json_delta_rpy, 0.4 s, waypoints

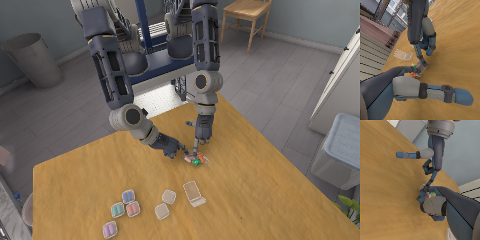R 753 -192 8, -2 -2 -100, 60 80 -3, 0, tips 28 65 79, 24 95 101, 4 34 54, -9 32 50. L 762 -76 9, -3 2 -100, -80 60 3, 74, tips 68 23 79, 26 -93 102, 4 -33 54, -9 -32 50. Camera 1100 -288 583, -61 26 -75, 46 89 -7

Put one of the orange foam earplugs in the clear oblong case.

{"right": {"position": {"x": -0.5, "y": -0.2, "z": -2.7}, "rotation": {"roll": -0.6, "pitch": 0.3, "yaw": 0.0}, "thumb": {"thumb_x": 0.0, "thumb_y": -0.1, "thumb_z": 0.0}, "index": {"index_x": -0.9, "index_y": -6.3, "index_z": 2.4}, "middle": {"middle_x": 0.0, "middle_y": -0.7, "middle_z": 1.2}, "ring": {"ring_x": -0.1, "ring_y": 0.2, "ring_z": 0.2}}, "left": {"position": {"x": 0.9, "y": 1.6, "z": 0.0}, "rotation": {"roll": 0.1, "pitch": 0.1, "yaw": 0.1}, "grip": 0.91, "thumb": {"thumb_x": 0.1, "thumb_y": -0.2, "thumb_z": 0.2}, "index": {"index_x": -2.2, "index_y": 1.3, "index_z": 0.4}, "middle": {"middle_x": -0.1, "middle_y": 0.2, "middle_z": 0.4}, "ring": {"ring_x": 0.1, "ring_y": 0.9, "ring_z": 0.7}}}
